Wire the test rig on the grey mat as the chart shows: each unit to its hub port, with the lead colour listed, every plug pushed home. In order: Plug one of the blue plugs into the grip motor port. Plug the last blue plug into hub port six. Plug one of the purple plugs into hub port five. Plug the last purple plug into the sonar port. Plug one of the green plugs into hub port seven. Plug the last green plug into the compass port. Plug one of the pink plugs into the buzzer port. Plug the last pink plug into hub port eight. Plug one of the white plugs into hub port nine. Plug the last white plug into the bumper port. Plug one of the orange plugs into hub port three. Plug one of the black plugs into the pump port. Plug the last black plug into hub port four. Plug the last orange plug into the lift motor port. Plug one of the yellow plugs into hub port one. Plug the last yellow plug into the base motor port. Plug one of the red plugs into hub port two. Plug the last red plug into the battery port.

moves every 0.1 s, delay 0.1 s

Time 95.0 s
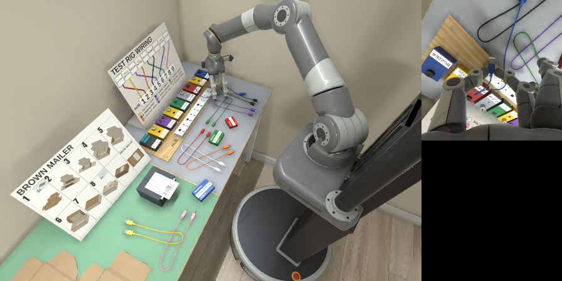C555 R506729502500600500532500405010t500481676i530601673m500515678r470601673e567607445

hold
hold
R502507500
R502513499500499499500
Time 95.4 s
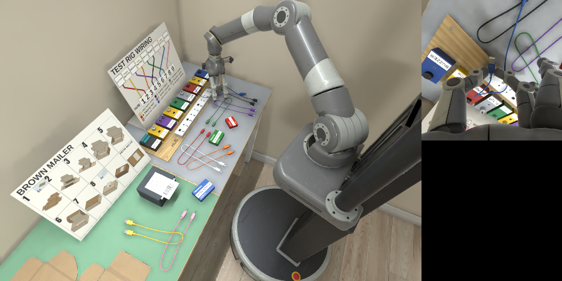C555 R506729502499600500532500405010t500481676i530601673m500515678r470601673e567607445

R502513499502499494500
R501508500504500489500
R501506499505500485500
R501507500505500482500
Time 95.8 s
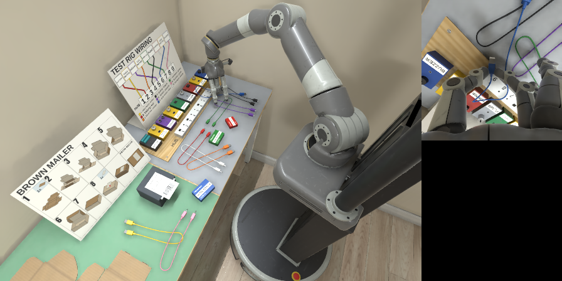C555 R507733502510599504533500406010t500482676i530601673m500515678r470601673e558610442

R500504500506500481500
R499503499507500481500
R499504500507500481500
R499505500507500481500
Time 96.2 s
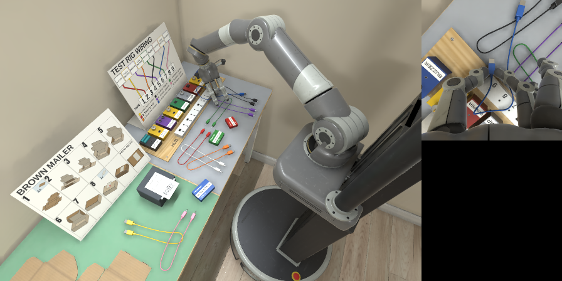C555 R508735502536592512533500406009t500483676i530601673m500514678r470601673e542620436

R499505499506500481500
R498505499506500483500
R497506499505500489500
R498505499503500494500
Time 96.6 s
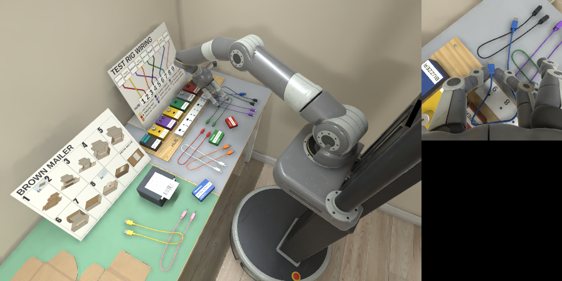C555 R508737502558579520533500406009t500483676i530601673m500515678r470601673e530634430

R499502499501500497500
R500501499
R503495500500500501500
R505487501499500504500
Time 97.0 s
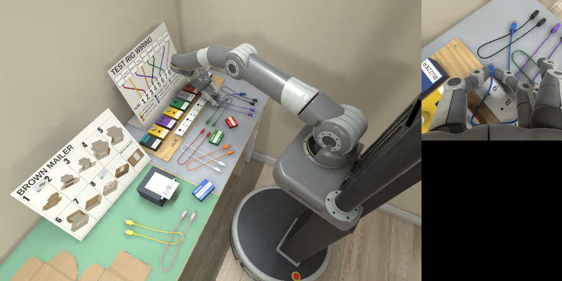C555 R508737502560577521533499406006t500484675i530601673m500513677r470601673e530635429

R505480502498500508500
R504478502497500511500
R502485501498500508500
hold
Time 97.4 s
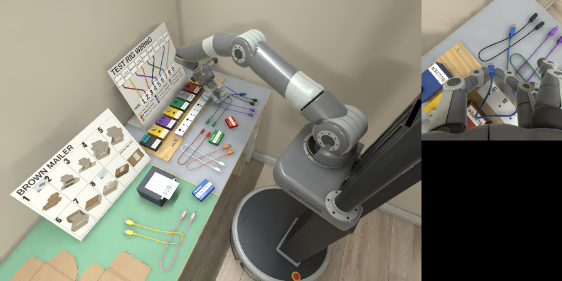C555 R509729503551584518533501406008t500483676i530601673m500515678r470601673e537620432

R499500499
hold
hold
hold
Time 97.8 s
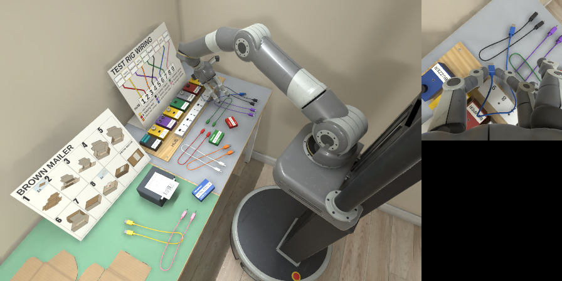C555 R509729502550585518533500406010t500482676i530601673m500516678r470601673e537620432

R502485501497500508500e521477508
R503470502494502517500t500511496i500502499m500482493r500502499
R500461509492508524500t500518492m500471486
R489465514491515528500t500524489i500499501m500464481r500499501
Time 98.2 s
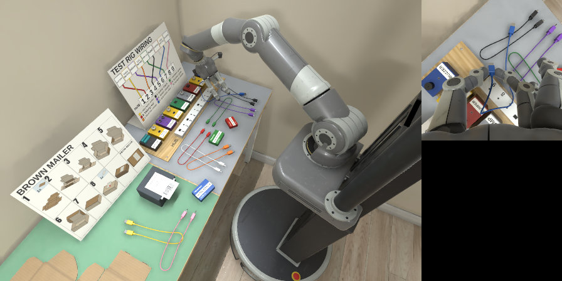C555 R509720503536593512530500405009t500482676i530602673m500515678r470602673e550607436

R477478522494524526500i500496502r500496502
R470491526496530521500i500494503m500465481r500494503
R465499527498532519500
R465503526500532518500i500497501r500497502
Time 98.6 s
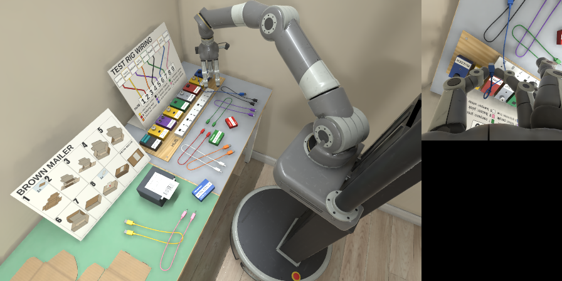C555 R498713512502600497493497400008t500483676i530598675m500515678r470598675e557614443

R472511521502526515500
R479520515502518510500
R487525509502509506500
R494524504
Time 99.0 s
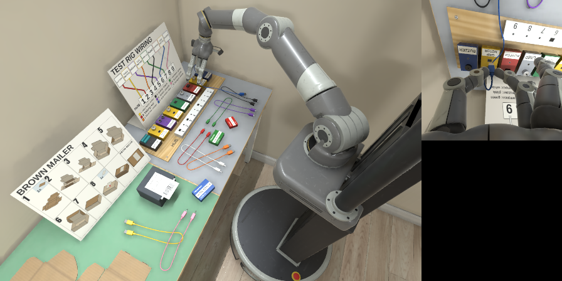C555 R486719520484599501460494408008t500483676i530595676m500515678r470596676e556623446

R499514501i500499501
R500505500
hold
hold
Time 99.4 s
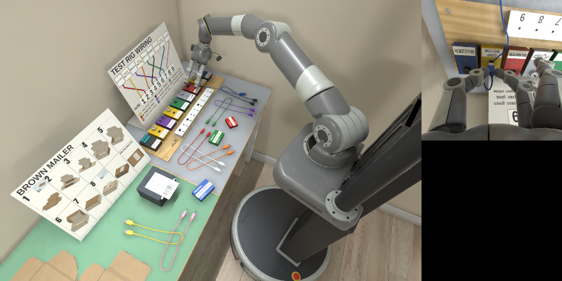C555 R485724520483598502460495409008t500483676i530595676m500515678r470596676e557624447

R497502497501500505500
R494505494502501509500
R496506495502501507500
R497506497502500504500
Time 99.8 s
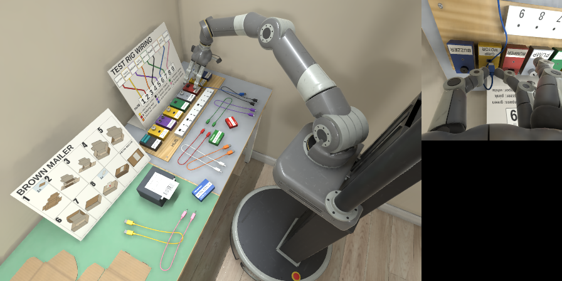C555 R484725519476597503460493409008t500483676i530595677m500515678r470596676e560621447

R502506500501500502500
R507503503
R511500505
R512500505
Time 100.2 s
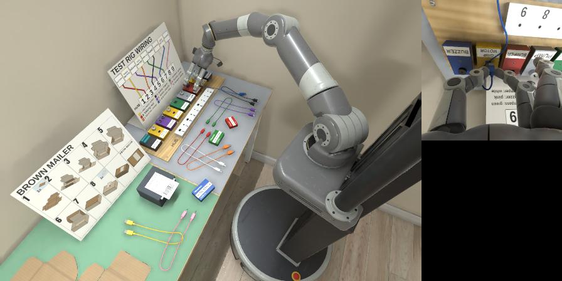C555 R485727520472596505460493409008t500483676i530595677m500515678r470596676e564620449

R511500505
R511500506
R512501506
R512502506
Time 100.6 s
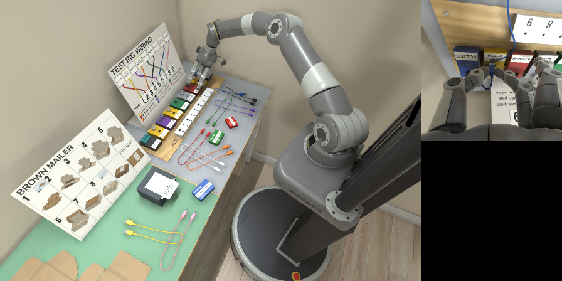C555 R490727522472596505460493409008t500483676i530595677m500515678r470596676e567619450

R511501505
R511499505
R510497505
R507493504
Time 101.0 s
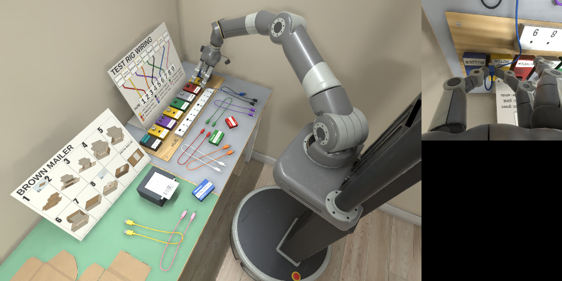C555 R495727524472596505460493409008t500483676i530595677m500515678r470596676e570619451

R503488502
R499484500
R493486497
R487491494
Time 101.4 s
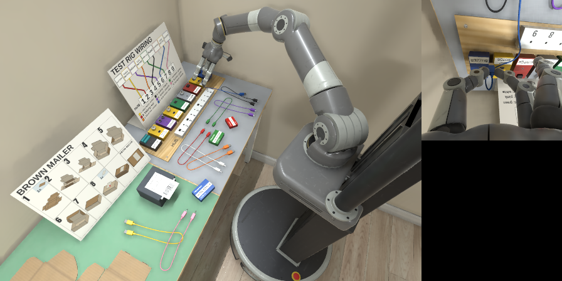C555 R496722525472596505460493409008t500483676i530595677m500515678r470596676e570616450

R483495493
R483498493
R484502493
R485505493
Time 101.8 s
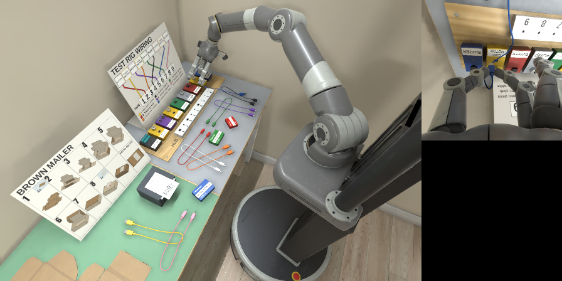C555 R489720522473596505460493409008t500483676i530595677m500515678r470596676e565616448

R491509496
R496511498
R499508500
hold
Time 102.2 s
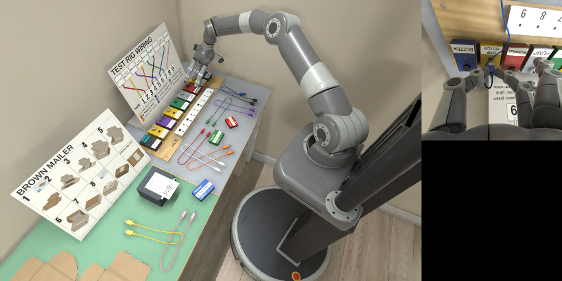C555 R485724520473596505460493409008t500483676i530595677m500515678r470596676e563619448

hold
hold
R503486499500500497500
R506470499500500494500
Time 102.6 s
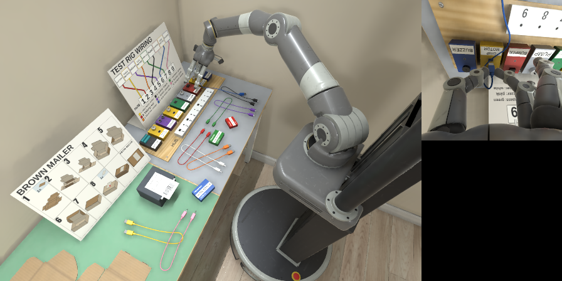C555 R486722520474596505460494409008t500483676i530595677m500515678r470596676e563617447

R509458498500501491500
R514454496500501490500
R523452494499501492500
R533451491498501493500
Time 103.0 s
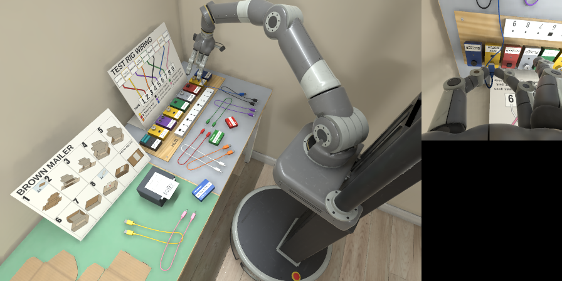C555 R492703519486599506458499409008t500483676i530595677m500515678r470596676e562605442

R540452490498501495500
R541453489498501496500
R542454488497501496500
R542454489497501496500
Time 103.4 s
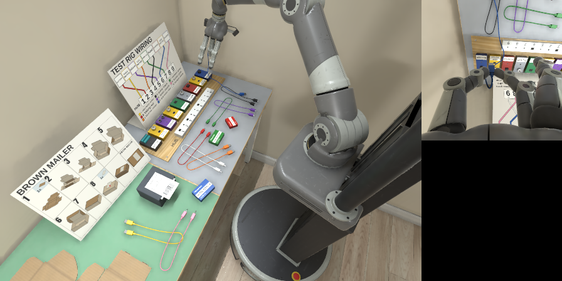C555 R510682514492600504457500410008t500483676i530595677m500515678r470596676e572587435

R542454489498501496500
R543455489498501496500
R543458488497501496500
R543463488497501497500
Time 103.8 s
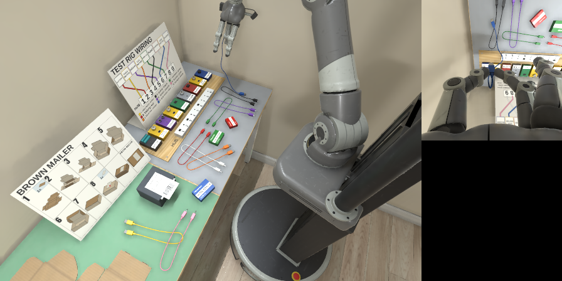C555 R529662510497600502456500410008t500483676i530594677m500515678r470596676e582574425

R544468488498501498500
R544472487498502498500
R543477487
R542482488499502498500
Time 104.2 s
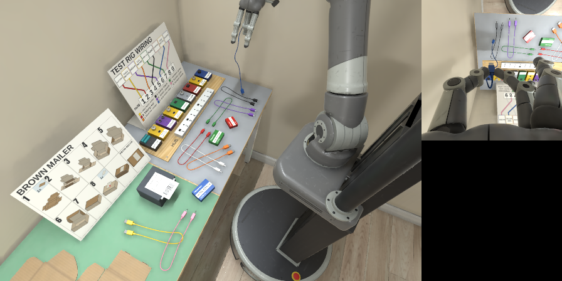C555 R548650504498600501454500411008t500483676i530595677m500515678r470596676e590565415

R543485489
R542486488499501499500
R541488488499502500500
R539489489
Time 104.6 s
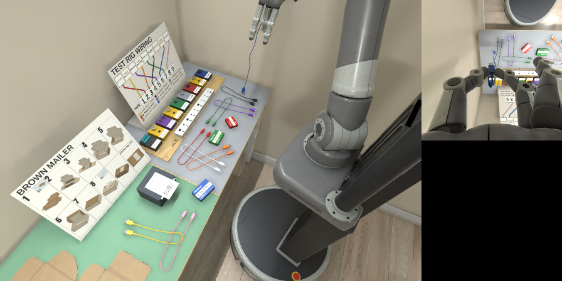C555 R567644500499600500452500412008t500483676i530595677m500515678r470596676e596559406

R534490490499501499500
R526492492499501499500
R514496496
hold
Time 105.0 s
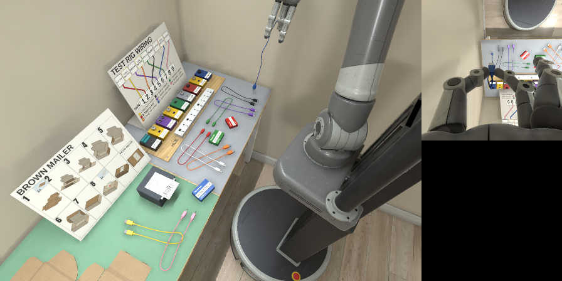C555 R578640496500600500451500413008t500483676i530595677m500515678r470596676e599557401

R500500500
hold
hold
hold
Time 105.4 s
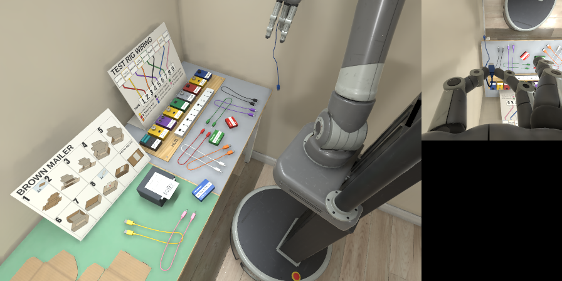C555 R578640496500600500451500413008t500483676i530595677m500515678r470596676e599557401

hold
hold
hold
hold
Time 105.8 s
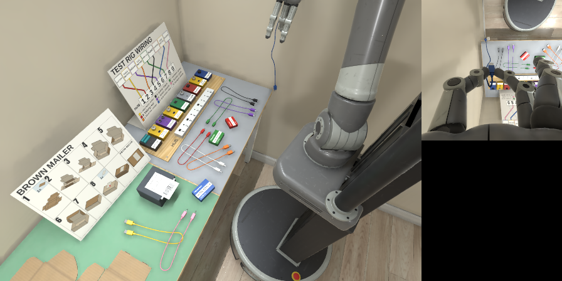C555 R578640496500600500451500413008t500483676i530595677m500515678r470596676e599557401

hold
hold
hold
hold
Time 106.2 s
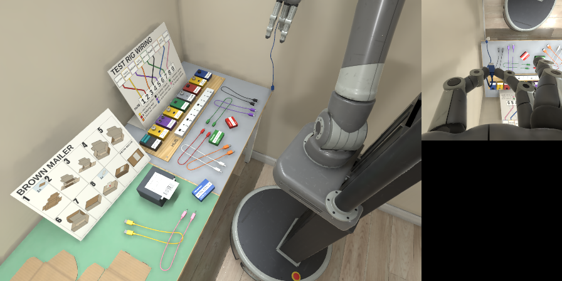C555 R578640496500600500451500413008t500483676i530595677m500515678r470596676e599557401

hold
hold
hold
hold
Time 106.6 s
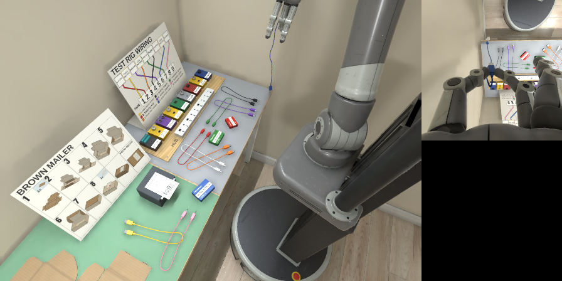C555 R578640496500600500451500413008t500483676i530595677m500515678r470596676e599557401

hold
hold
hold
hold
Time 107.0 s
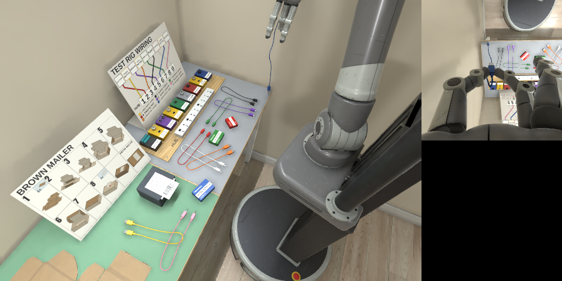C555 R578640496500600500451500413008t500483676i530595677m500515678r470596676e599557401

hold
hold
hold
hold
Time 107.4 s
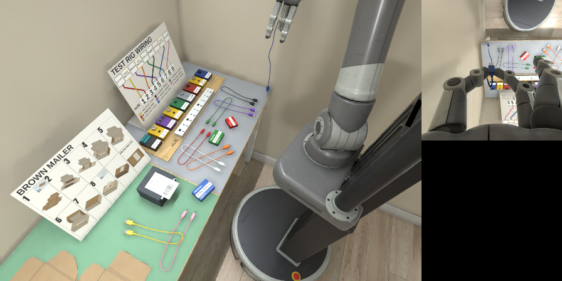C555 R578640496500600500451500413008t500483676i530595677m500515678r470596676e599557401

hold
hold
hold
hold
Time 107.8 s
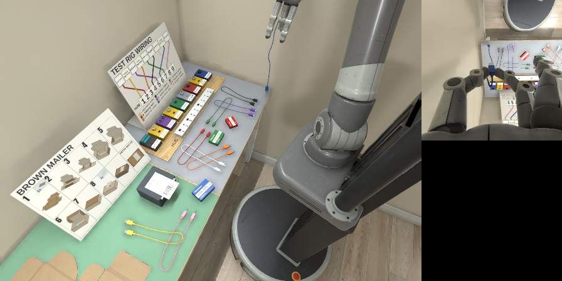C555 R578640496500600500451500413008t500483676i530595677m500515678r470596676e599557401

hold
hold
hold
hold
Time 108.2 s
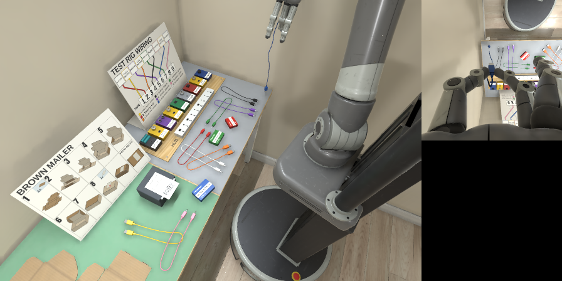C555 R578640496500600500451500413008t500483676i530595677m500515678r470596676e599557401

hold
hold
hold
hold
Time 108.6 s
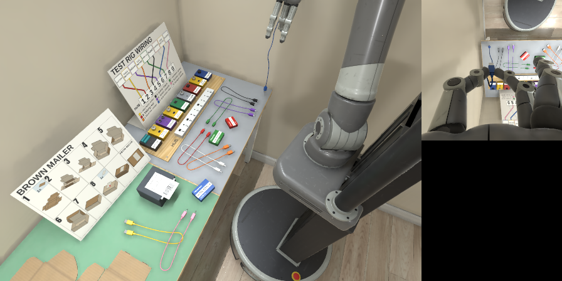C555 R578640496500600500451500413008t500483676i530595677m500515678r470596676e599557401

hold
hold
hold
hold
